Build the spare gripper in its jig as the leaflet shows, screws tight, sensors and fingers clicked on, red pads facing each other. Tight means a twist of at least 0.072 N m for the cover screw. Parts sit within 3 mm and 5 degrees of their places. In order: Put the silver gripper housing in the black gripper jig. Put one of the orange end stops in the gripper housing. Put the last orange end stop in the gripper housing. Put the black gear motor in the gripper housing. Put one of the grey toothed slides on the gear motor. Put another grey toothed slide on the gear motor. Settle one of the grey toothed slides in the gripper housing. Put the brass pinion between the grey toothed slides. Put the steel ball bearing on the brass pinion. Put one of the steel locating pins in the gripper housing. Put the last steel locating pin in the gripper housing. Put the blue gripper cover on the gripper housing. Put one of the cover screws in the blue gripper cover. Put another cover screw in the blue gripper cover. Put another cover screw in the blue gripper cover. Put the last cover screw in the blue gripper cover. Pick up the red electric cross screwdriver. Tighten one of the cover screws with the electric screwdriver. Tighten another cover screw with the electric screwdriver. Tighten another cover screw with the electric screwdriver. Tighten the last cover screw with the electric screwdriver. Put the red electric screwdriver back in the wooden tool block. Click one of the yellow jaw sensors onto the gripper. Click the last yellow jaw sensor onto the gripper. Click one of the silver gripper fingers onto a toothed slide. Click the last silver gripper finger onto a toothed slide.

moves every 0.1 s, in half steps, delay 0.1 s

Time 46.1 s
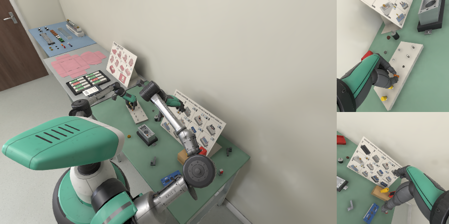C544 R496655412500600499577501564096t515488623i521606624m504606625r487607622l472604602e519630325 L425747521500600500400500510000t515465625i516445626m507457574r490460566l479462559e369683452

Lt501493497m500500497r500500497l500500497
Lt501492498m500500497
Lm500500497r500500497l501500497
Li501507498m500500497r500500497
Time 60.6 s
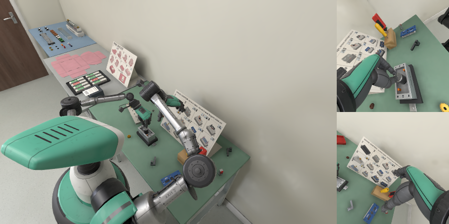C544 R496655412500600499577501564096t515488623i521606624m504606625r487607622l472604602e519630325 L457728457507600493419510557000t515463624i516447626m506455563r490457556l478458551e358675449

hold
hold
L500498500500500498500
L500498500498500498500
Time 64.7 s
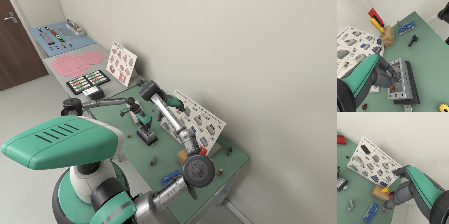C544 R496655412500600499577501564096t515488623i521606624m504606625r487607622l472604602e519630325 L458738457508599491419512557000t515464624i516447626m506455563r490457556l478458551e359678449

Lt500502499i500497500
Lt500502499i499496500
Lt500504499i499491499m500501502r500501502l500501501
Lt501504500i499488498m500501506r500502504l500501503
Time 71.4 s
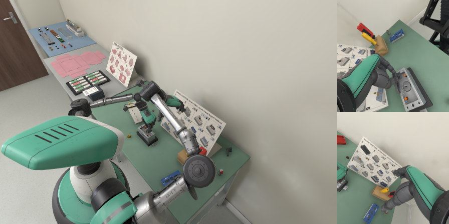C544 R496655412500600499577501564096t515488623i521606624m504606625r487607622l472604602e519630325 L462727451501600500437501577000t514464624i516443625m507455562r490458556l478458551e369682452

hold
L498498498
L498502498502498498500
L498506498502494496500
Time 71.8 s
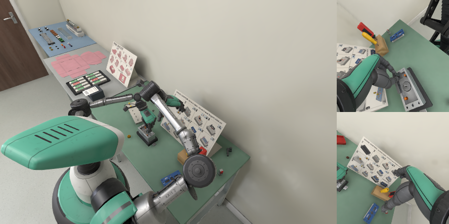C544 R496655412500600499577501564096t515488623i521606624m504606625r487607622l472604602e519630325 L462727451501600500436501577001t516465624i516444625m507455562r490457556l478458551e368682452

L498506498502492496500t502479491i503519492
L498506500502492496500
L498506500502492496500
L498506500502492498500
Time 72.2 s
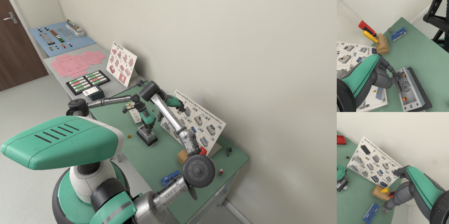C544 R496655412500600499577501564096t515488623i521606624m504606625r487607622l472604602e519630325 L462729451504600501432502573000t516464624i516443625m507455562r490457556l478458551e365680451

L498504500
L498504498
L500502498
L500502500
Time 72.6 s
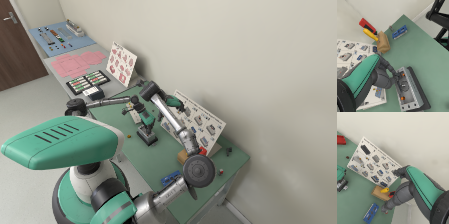C544 R496655412500600499577501564096t515488623i521606624m504606625r487607622l472604602e519630325 L462730451505600502430502571000t516464624i516443625m507455562r490457556l478458551e364680450

L500504500
L500504500
L500504500
L500506500
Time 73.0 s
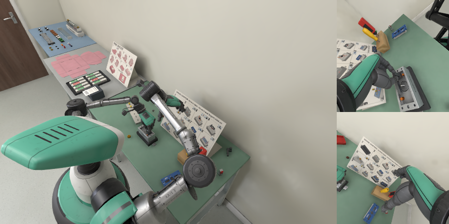C544 R496655412500600499577501564096t515488623i521606624m504606625r487607622l472604602e519630325 L462731451505600502430502571000t516464624i516443625m507455562r490457556l478458551e364680450

L500508500
L502508500
L502508500
L502508500
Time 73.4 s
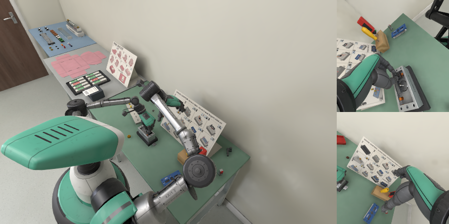C544 R496655412500600499577501564096t515488623i521606624m504606625r487607622l472604602e519630325 L462733451505600502430502571000t516464624i516443625m507455562r490457556l478458551e364681450

L502506500
L500506500
L500506500
L500506500
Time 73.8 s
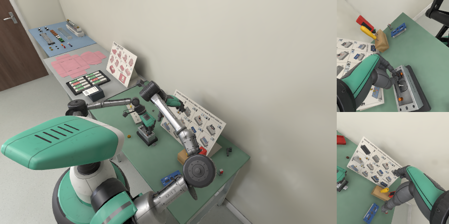C544 R496655412500600499577501564096t515488623i521606624m504606625r487607622l472604602e519630325 L462735451505600502430502571000t516464624i516443625m507455562r490457556l478458551e365682450

Lt502480493i504520491
L500498500
hold
hold
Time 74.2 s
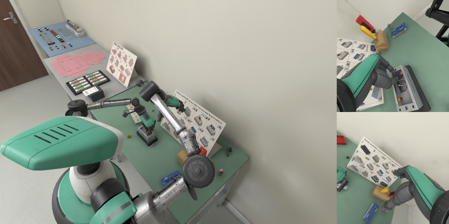C544 R496655412500600499577501564096t515488623i521606624m504606625r487607622l472604602e519630325 L462735451505600502430502571000t516464624i516443625m507455562r490457556l478458551e365682450

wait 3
L500500500t501485495i502514495
Lt500496499i500504499
Lt500501500i500499500
Lt500501500i500499500
Lt500502500i500499500
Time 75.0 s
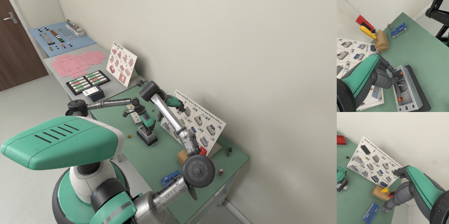C544 R496655412500600499577501564096t515488623i521606624m504606625r487607622l472604602e519630325 L462735451505600502430502571003t516466624i516442626m507455562r490457556l478458551e365682450

Lt500502500i500498500
Lt500504500i499496500m500500502r500501502l500501501
Li499495500m500501505r500501504l500501503
Lm500503506l500501503
Lm499500505r500501506l501501506
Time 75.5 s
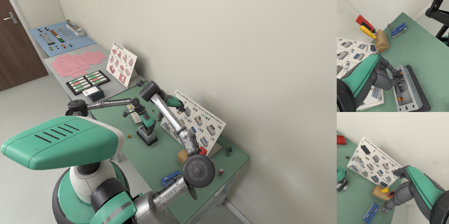C544 R496655412500600499577501564096t515488623i521606624m504606625r487607622l472604602e519630325 L462735451505600502430502571009t515470624i515436626m507456567r490458559l478460553e365682450

L500496498m499500502
L500478498m500500502r500500503l500500503
L500454500m500500502r500500502l500500502
L500430500m500500502r500500502
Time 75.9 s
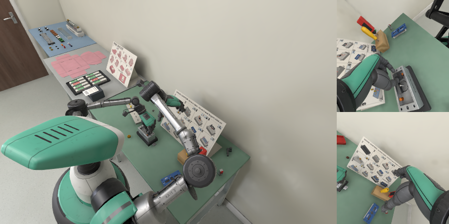C544 R496655412500600499577501564096t515488623i521606624m504606625r487607622l472604602e519630325 L462732451505600502430502571009t515470624i515435626m506457570r490459563l478460558e365681450

L500412500m500500502
L500396500m500500502
L500390500m500500502r500501501
L500396500m500500502
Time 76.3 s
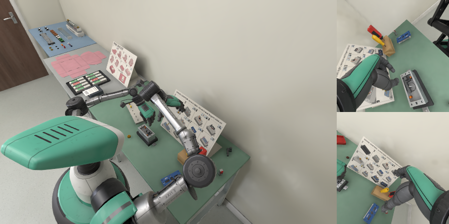C544 R496655412500600499577501564096t515488623i521606624m504606625r487607622l472604602e519630325 L462712451505600503430502571009t516471624i515435626m506457572r490459565l478460559e365678451

L502408500m500500502
L502424500
L500438500500498500500e512484506
L500452500
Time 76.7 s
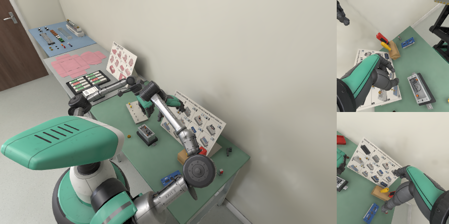C544 R496655412500600499577501564096t515488623i521606624m504606625r487607622l472604602e519630325 L462692451505600503429501571009t515471624i515435626m507457574r490460566l478460559e370674453

L500466500
L500482498
hold
L500500500
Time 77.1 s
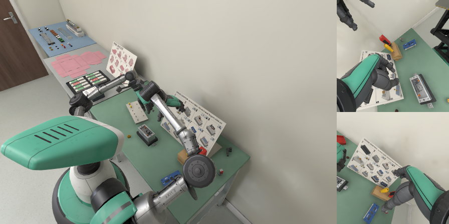C544 R496655412500600499577501564096t515488623i521606624m504606625r487607622l472604602e519630325 L462688451505600503429501571009t515471624i515435626m507457574r490460566l478460559e371673454

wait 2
B500499495
B500498486
B500497476
B500496467
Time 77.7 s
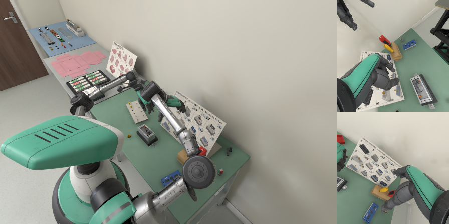C544 R498655410500600499579501562096t515488623i521606624m504606625r487607622l472604602e519630321 L465688450505600502431502573009t515471624i515435626m507457574r490460566l478460559e376673455

B500494459
B499493451
B499492443
B499491436
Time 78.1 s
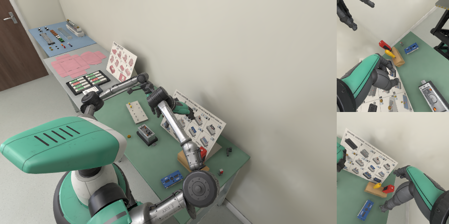C544 R507655399500600499585501553096t515488623i521606624m504606625r487607622l472604602e518630309 L479688442505600502440501580009t515471624i515435626m507457574r490460566l478460559e389673457

B499490430
B499490426
B499489422
B499489419
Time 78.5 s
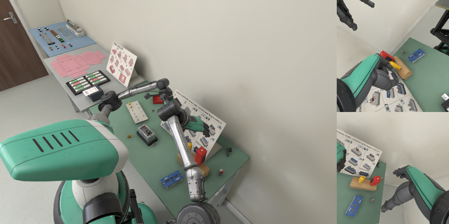C544 R520655376500600499594501534096t515488623i521606624m504606625r487607622l472604602e512630286 L502688424505600501457501590009t515471624i515435626m507457574r490460566l478460559e417673457

B499489418
B499489418
B499488419
B499489421
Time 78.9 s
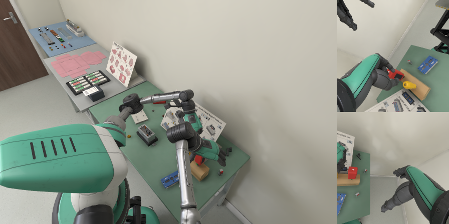C544 R529655346499600499599501510096t515488623i521606624m504606625r487607622l472604602e500630261 L524688397505600500480501598009t515471624i515435626m507457574r490460566l478460559e449673450

B499490424
B499490428
B499490433
B500492440
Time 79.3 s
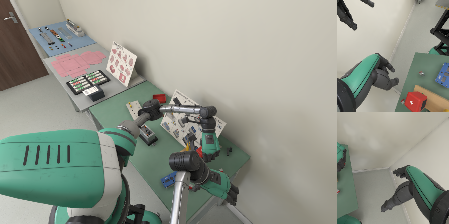C544 R531655316499600500599501487096t515488623i521606624m504606625r487607622l472604602e483630240 L537688368505600499503501600009t515471624i515435626m507457574r490460566l478460559e477673436

B500493447
B500494454
B499495463
B500496472
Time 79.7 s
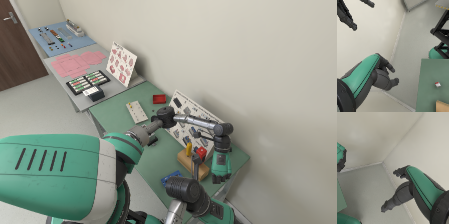C544 R528655294499600500595501470096t515488623i521606624m504606625r487607622l472604602e466630227 L543688343505600498521501598009t515471624i515435626m507457574r490460566l478460559e497673421

B500497481
B500499491
hold
hold
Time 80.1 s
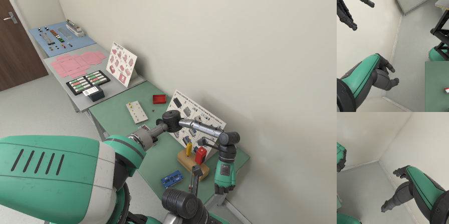C544 R526655288499600500594501466096t515488623i521606624m504606625r487607622l472604602e463630225 L544688337505600498526501597009t515471624i515435626m507457574r490460566l478460559e500673417

R500502502 L500502502
R500514498e506518498 L500514498e506530494
R502532496e512538496 L500532496e512562488
R504548498e514552494 L502548498500500502500e514578486
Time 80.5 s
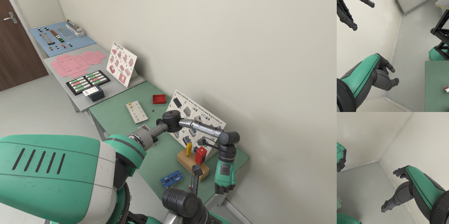C544 R526657288499600500594501466096t515488623i521606624m504606625r487607622l472604602e464634224 L544690337505600497526501597009t515471624i515435626m507457574r490460566l478460559e501679416

R504552500500500502500e514554494 L504554500e510576488
R502550500e514550494 L502550500e510570490
R498540500500500500500e512546496 L498540500e510564490
R496534500e512544496 L496534500e512562488
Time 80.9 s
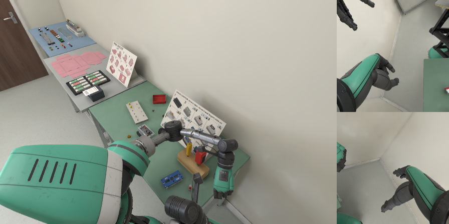C544 R527668288498600500594502466096t515488623i521606624m504606625r487607622l472604602e467642223 L544700337504600497525502597009t515471624i515435626m507457574r490460566l478460559e502691415

R496524500e512538498 L496522500e516558486
R496508502e508522502 Le514542486
R496498502500500498500 L498498500
hold
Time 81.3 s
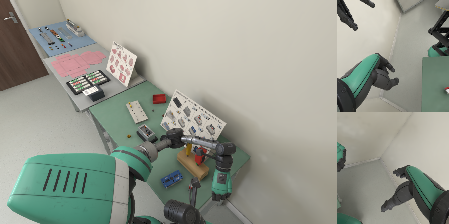C544 R527673288499600500594501466096t515488623i521606624m504606625r487607622l472604602e469650223 L544705337504600497525502597009t515471624i515435626m507457574r490460566l478460559e505704412

hold
hold
hold
Le494478514
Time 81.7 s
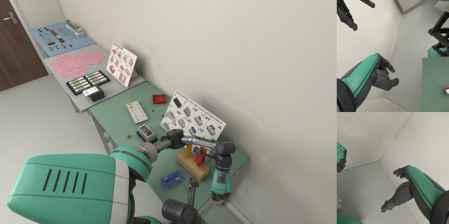C544 R526672289500600500594500466096t515488623i521606624m504606625r487607622l472604602e469650223 L543705337504600497525502597009t515471624i515435626m507457574r490460566l478460559e505703412

Le488456528
L498500502500500498500e486450528
Le486452524
R500498500 L500498500e486456520
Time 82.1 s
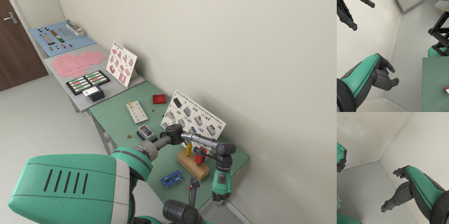C544 R526672288500600500594500466096t515488623i521606624m504606625r487607622l472604602e469650223 L544705337505600498526501597009t515471624i515435626m507457574r490460566l478460559e502694417

Le488460516
Le490464512
Le492472510
L500500502e492472508
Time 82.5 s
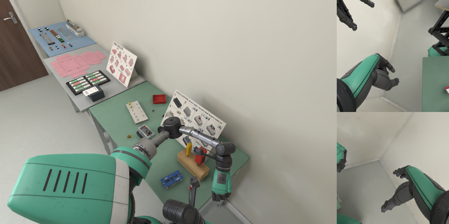C544 R526672288500600500594500466096t515488623i521606624m504606625r487607622l472604602e469650223 L544705337505600498525501597009t515471624i515435626m507457574r490460566l478460559e500686420

Le494474506
L500498500e492474506
Le494476506
hold
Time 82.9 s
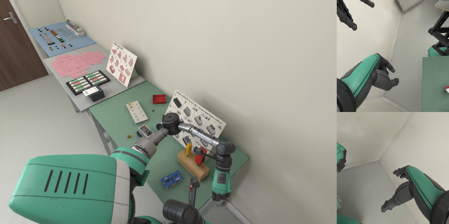C544 R526672288500600500594500466096t515488623i521606624m504606625r487607622l472604602e469650223 L544705337505600498525501597009t515471624i515435626m507457574r490460566l478460559e499680421

Le496484504
Re498496500 Le494476502
Le494476502
Re498498500 Le494482502
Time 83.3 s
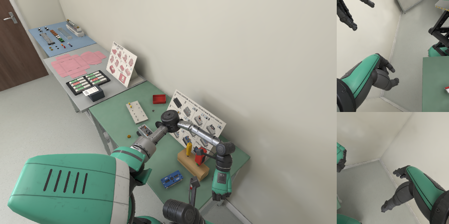C544 R526673288499600500594500466096t515488623i521606624m504606625r487607622l472604602e469650223 L544705337505600498525501597009t515471624i515435626m507457574r490460566l478460559e498677422

R500498500500500500500 Le492478500
Le496480498
Le494480500
hold
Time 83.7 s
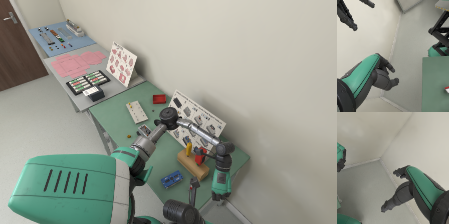C544 R527672288499600500594501466096t515488623i521606624m504606625r487607622l472604602e468649223 L544705337505600498525501597009t515471624i515435626m507457574r490460566l478460559e496672422

hold
hold
hold
L510504508500488500500t499502500i500499500
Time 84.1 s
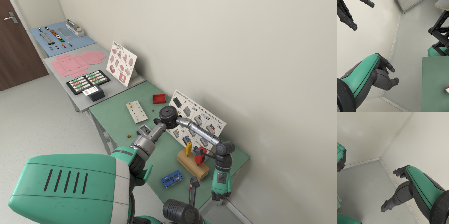C544 R526672288499600500594501466096t515488623i521606624m504606625r487607622l472604602e468649223 L544705337505600498525501597009t515471624i515435626m507457574r490460566l478460559e496672422

L522508518500476500500t499503500i500497500
L534512530500462502500
L544516540500450502500t500502500
L552520543500442500500
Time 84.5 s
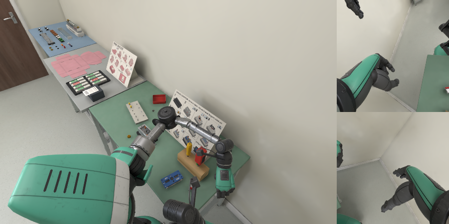C544 R526672288499600500594501466096t515488623i521606624m504606625r487607622l472604602e468649223 L549707342504600499504501600013t515473624i515433626m507457574r490460566l478460559e494674424

L554520547500438500500
L556520547500436500500
L556520547500436500500
L556520547500436498500
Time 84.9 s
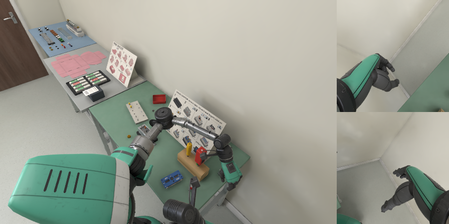C544 R526672288499600500594501466096t515488623i521606624m504606625r487607622l472604602e468649223 L562712352503600500459501591014t515474624i515433626m507457574r490460566l478460559e490679427

L558520547500436498500
L558520547500436500500
L558520547502436500500
L554520549502436500500
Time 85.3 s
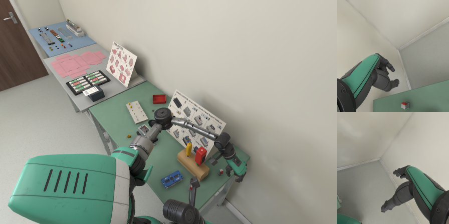C544 R526672288499600500594501466096t515488623i521606624m504606625r487607622l472604602e468649223 L576717364502600502418501557014t515474624i515433626m507457574r490460566l478460559e489680428

L551520552500436500500e510490494
Re502504500 L545520556500434498500e510490494
L537518558502436498500e510490494
L529520564502436500500
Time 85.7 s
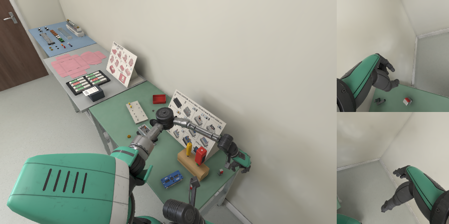C544 R526673288499600500594501466096t515488623i521606624m504606625r487607622l472604602e469650223 L585722375501600502401500513014t515474624i515433626m507457574r490460566l478460559e491678427

L523520568500436500500
L517522572500434498500
L511520574502434498500
L509518574502436500500
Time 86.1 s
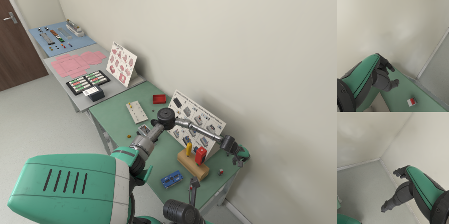C544 R526672289499600500594501466096t515488623i521606624m504606625r487607622l472604602e469650223 L589726391500600501406501465014t515474624i515433626m507457574r490460566l478460559e492678426

L511520574500436500500
L511520574500436500500
L511520576502436500500
L511520576502436500500
